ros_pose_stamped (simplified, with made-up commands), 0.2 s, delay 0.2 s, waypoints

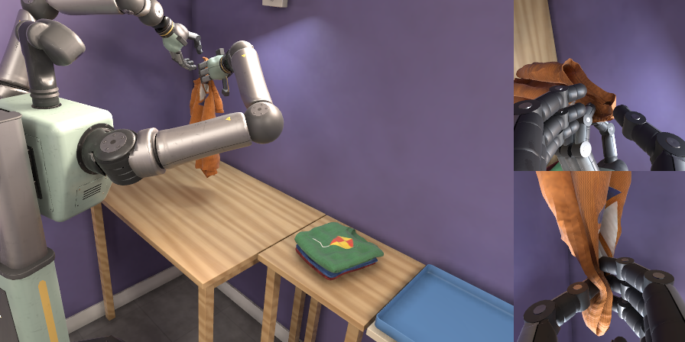R 601 -113 489, 42 81 -41, -89 46 -1, 2, tips 0 -7 142, 23 7 144, 0 13 146, -23 8 145. L 576 -74 551, 78 -10 -62, 56 -33 76, 29, tips 0 24 145, 23 -23 147, 0 -23 147, -23 -30 148. Base. Camera -549 -923 788, 80 41 -43, 48 -87 6
right_pose: {position: {x: 0.6013, y: -0.1134, z: 0.4890}, orientation: {x: -0.438, y: 0.716, z: 0.279, w: 0.467}}
right_gripper: {position: 0.0022}
right_thumb: {thumb_x: 0.0000, thumb_y: -0.0074, thumb_z: 0.1423}
right_index: {index_x: 0.0230, index_y: 0.0075, index_z: 0.1445}
right_middle: {middle_x: 0.0000, middle_y: 0.0125, middle_z: 0.1464}
right_ring: {ring_x: -0.0230, ring_y: 0.0078, ring_z: 0.1446}
left_pose: {position: {x: 0.5757, y: -0.0738, z: 0.5509}, orientation: {x: 0.745, y: 0.502, z: 0.331, w: 0.287}}
left_gripper: {position: 0.0294}
left_thumb: {thumb_x: 0.0000, thumb_y: 0.0244, thumb_z: 0.1452}
left_index: {index_x: 0.0230, index_y: -0.0227, index_z: 0.1468}
left_middle: {middle_x: 0.0000, middle_y: -0.0226, middle_z: 0.1467}
left_ring: {ring_x: -0.0230, ring_y: -0.0299, ring_z: 0.1478}
base: {forward: 0.0000, left: 0.0000, turn_left: 0.000}

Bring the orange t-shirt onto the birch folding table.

right_pose: {position: {x: 0.6012, y: -0.1142, z: 0.4893}, orientation: {x: -0.439, y: 0.718, z: 0.274, w: 0.466}}
right_gripper: {position: 0.0000}
right_thumb: {thumb_x: 0.0000, thumb_y: -0.0007, thumb_z: 0.1392}
right_index: {index_x: 0.0230, index_y: 0.0058, index_z: 0.1437}
right_middle: {middle_x: 0.0000, middle_y: 0.0063, middle_z: 0.1441}
right_ring: {ring_x: -0.0230, ring_y: 0.0073, ring_z: 0.1441}
left_pose: {position: {x: 0.5561, y: -0.0556, z: 0.5642}, orientation: {x: 0.745, y: 0.503, z: 0.331, w: 0.288}}
left_gripper: {position: 0.0352}
left_thumb: {thumb_x: 0.0000, thumb_y: 0.0282, thumb_z: 0.1452}
left_index: {index_x: 0.0230, index_y: -0.0266, index_z: 0.1467}
left_middle: {middle_x: 0.0000, middle_y: -0.0263, middle_z: 0.1467}
left_ring: {ring_x: -0.0230, ring_y: -0.0254, ring_z: 0.1470}
base: {forward: -0.0002, left: -0.0005, turn_left: 0.000}
